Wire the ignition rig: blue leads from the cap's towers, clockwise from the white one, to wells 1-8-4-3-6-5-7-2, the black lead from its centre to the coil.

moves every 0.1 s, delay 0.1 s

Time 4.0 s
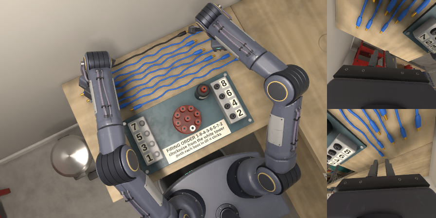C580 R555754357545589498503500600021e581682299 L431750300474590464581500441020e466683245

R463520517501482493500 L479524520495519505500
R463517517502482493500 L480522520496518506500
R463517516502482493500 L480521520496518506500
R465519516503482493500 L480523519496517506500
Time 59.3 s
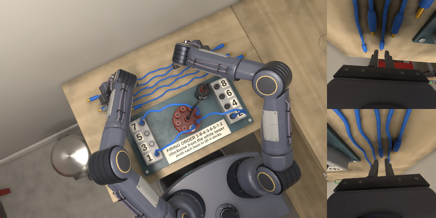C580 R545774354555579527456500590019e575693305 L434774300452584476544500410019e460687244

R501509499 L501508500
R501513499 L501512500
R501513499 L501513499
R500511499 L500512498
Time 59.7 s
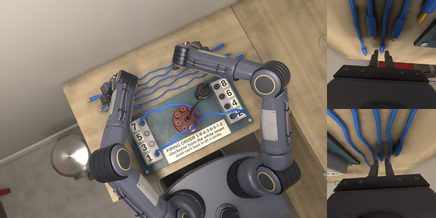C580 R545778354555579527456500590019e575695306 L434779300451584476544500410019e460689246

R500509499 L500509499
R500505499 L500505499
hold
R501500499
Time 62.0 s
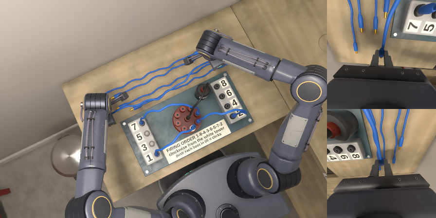C580 R545757343521597511455500589014e598680298 L442761288496600499544501410014e450675215

R496490485492500515500 L529474488508501483500
R495493486492500515500 L528476489508501482500
R494495488493500515500 L526480489508500482500
R493496489493500515500 L523485488508500482500
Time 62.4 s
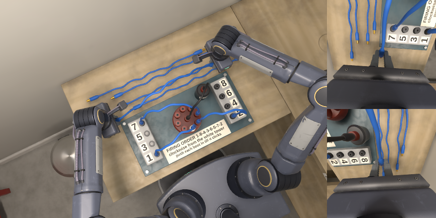C580 R543752336496600498455500589014e610678293 L455749282524596512543501410014e452669199

R493496490493500514500 L519490487508499483500
R493496491493500512500 L513496487508499483500
R493496491494500512500 L510500486508499483500
R494496491494500512500 L509504485508499483500
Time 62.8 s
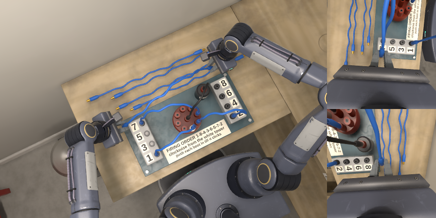C580 R540751333477596488455500589014e616679293 L462746277547585524544500410014e452669191

R496496491494500512500 L510505484509498483500
R497497491494500513500 L513507485509499483500
R499497490493500514500 L519508486508501483500
R503498488492500514500e523512499 L532507491507504485500
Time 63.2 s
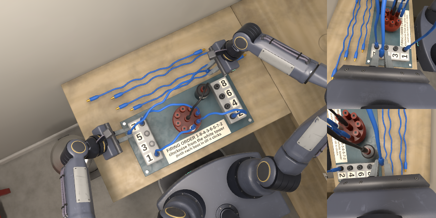C580 R538750329462590481455500589014e621681292 L466748271564570533546501411014e450670186

R507499487492500515500 L544505495506506487500
R511500488493501514500 L551500501504507492500
R514501489494501513500 L554497506502509495500
R515503490495500511500 L556496509500510498500
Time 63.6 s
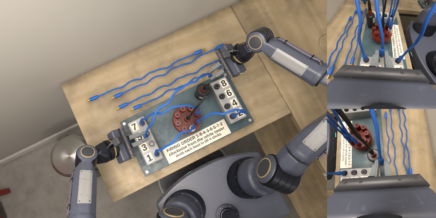C580 R540749325444578472456500590014e631685291 L483751269578554533539500408014e445675186

R515506491495500510500 L555497511500510500500
R515510492495500509500 L553500511500509502500
R513514493496500507500 L547503510500508503500
R510517494497499505500 L535508508500506502500
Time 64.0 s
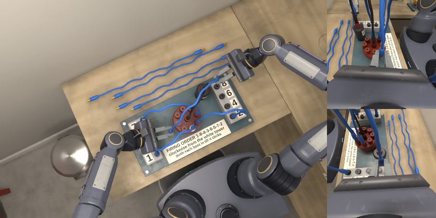C580 R547753321432565467456500590014e642692288 L508750275582554520524500403014e443677200

R506517496499499503500 L519512504500504501500
R503511497500500501500 L508509501
hold
hold
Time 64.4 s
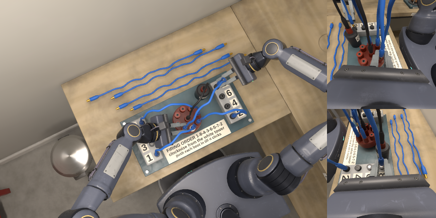C580 R550759320429562465456500590014e644696289 L516754277582555516519500402014e442680206

hold
hold
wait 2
R499500499500500501500 L500500499
R499502499499501501500 L500501500
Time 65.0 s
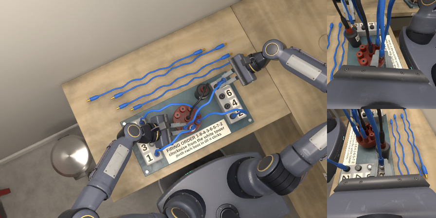C580 R550759320430562465456500590014e644696289 L516754277582555516519500402014e442680206

R499504499 L500503500500499499500
R500505499 L500505499
R500505499 L499506499
R500505499 L500505499
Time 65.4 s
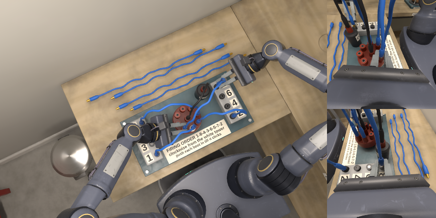C580 R549761320429561465456500590014e644697290 L516756277582554517520500402014e440682207

hold
hold
L500501499
hold
R499502499
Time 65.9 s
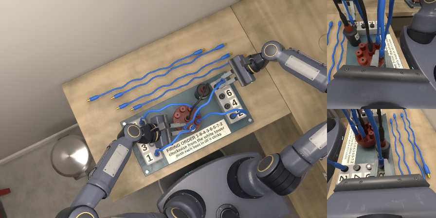C580 R549761320429561465456500590014e645698290 L516757277583554517520500402014e440682208

R499506499 L500505499
R499511499 L500510499
R499514499 L500513499
R499515499 L500514499
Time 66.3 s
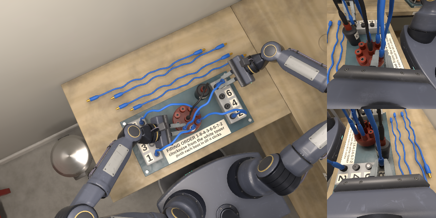C580 R549763320428560465456500590014e645699291 L516759277583554517520500402014e439684209

R499513499 L500511499
hold
R499507499 L500507500
R499503499 L500503500
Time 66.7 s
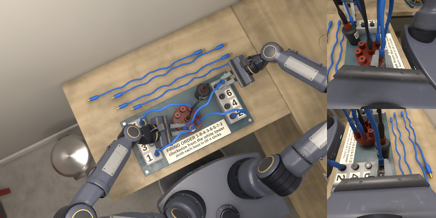C580 R549764320428560465456500590014e645700291 L516759277583553517520500402014e438685209

R499500499 L500500500
R499498499 L500498500
hold
L499497499
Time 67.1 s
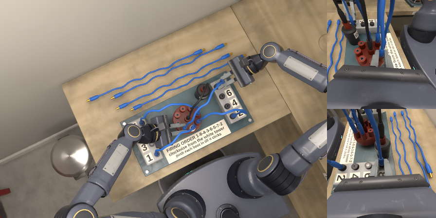C580 R549764320429561465456501590014e644699291 L516759277583554516520499402014e439684209

hold
hold
R500498499501500501510 L499497499501500500510
R500498499500500501505 L499497499501500500505
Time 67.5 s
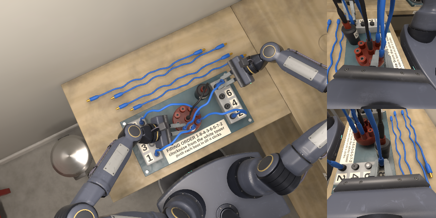C580 R549764320429561465456500590014e645699291 L516759277582555516520500402014e439684208

hold
R500498499500500500500
R500498499 L499498499
hold
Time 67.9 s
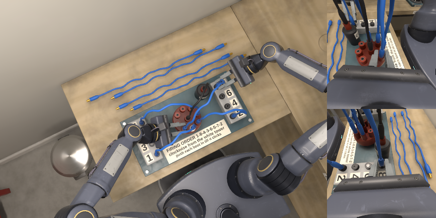C580 R549763320429561465456500590019e645699291 L516759277582554517520500402019e439683208

R503499501 L494499497
R509495504501500499500 L483496494500499500500
R515495505502500497500 L469497489500497499500
R517498507503499494500 L457501484500495499500
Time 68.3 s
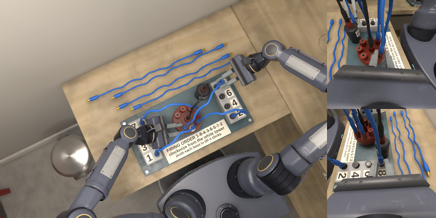C580 R553762321430563466456500590019e645697289 L509758275582554518522500402019e439682202

R515502508504499491500 L451505482500494500500
R513505510505499489500 L448507483499494502500
R511507511506499488500 L448508487498494505500
R509507514508499485500 L449508492497494509500
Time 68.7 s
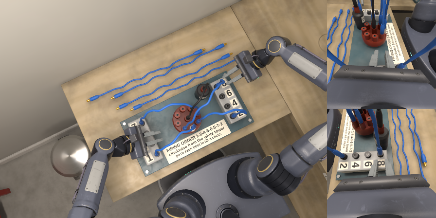C580 R559764326441575470455500589019e641692288 L487760268579557525531500405019e440680191

R507506517509500483500 L454507498496494513500
R504504519509500483500 L464504505494496516500
R502503520508500484500 L473502511493498518500
R500501519508500485500 L481501515493499518500
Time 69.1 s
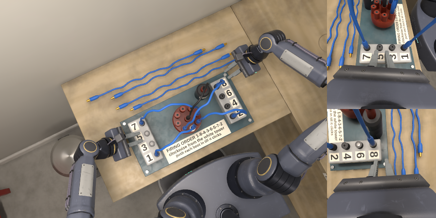C580 R560766333459588478454500589019e635687290 L472762269565572525536500407019e443676190

R499500518508500486500 L485500516493499518500
R499499517508500486500 L488500517493499518500
R498499518507500486500 L489500519493499519500
R498500518507500486500 L490500520493500519500
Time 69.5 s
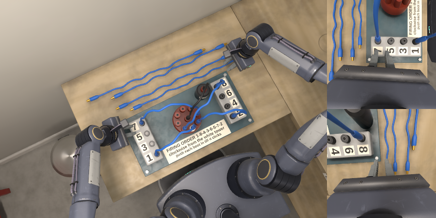C580 R560767341478597489454500589019e625684293 L466763277544588517538500407019e448673197

R498501517507501487500 L490501519493500518500
R499501517508501487500 L489502519493499518500
R500501517508500486500 L488503520493499518500
R500503517508500485500 L486504522493499518500
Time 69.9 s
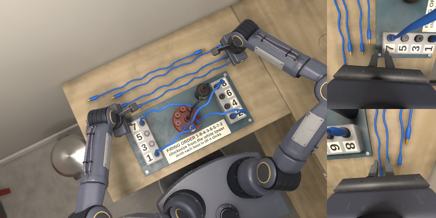C580 R559767350501600501455500589019e613684298 L460764287515599506538500408019e452672212

R500504516507500484500e475507512 L484506522493498518500
R501503516508500484500 L484506522493498518500
R501502516508501484500 L484505523492498518500
R500500515508501484500 L486504523492498518500
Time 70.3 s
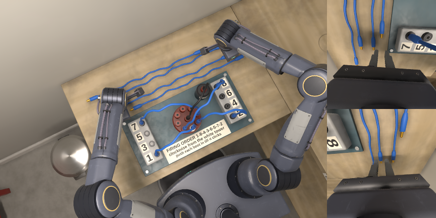C580 R559769357523597511456500590019e602686302 L453766296489599495541500409019e457676228

R499499514508500484500 L488503524492498518500
R499497514508500484500 L491501524492498518500
R499498514508500485500 L492502522492499518500
R498502513508500486500 L493506521492499517500
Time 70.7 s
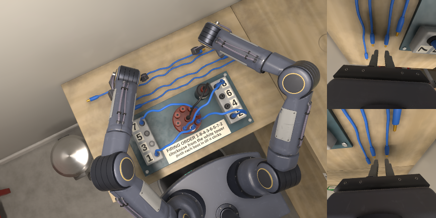C580 R559769364545587522456500590019e590689305 L448768307464592483543500410019e466683245

R498508511506500489500 L496511518493499514500
R499514507504500492500 L498515512496500509500
R500513503 L499514505498500505500
R500506500501500499500
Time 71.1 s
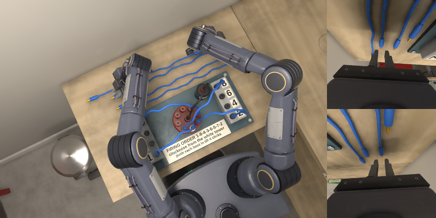C580 R558773367555579527456500590019e583693307 L447773313452584476544499410019e471690254

L500501499
hold
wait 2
R500503499 L500504499
R499507499 L500509499501501500500
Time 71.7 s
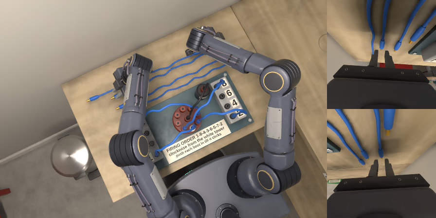C580 R558774368555579527456500590019e582694308 L447774313451584475544500410019e472692256

R500511499 L500513499
R500513499 L500514499
R500513499500499499500e499510505 L500512499
R500509499 L500509499
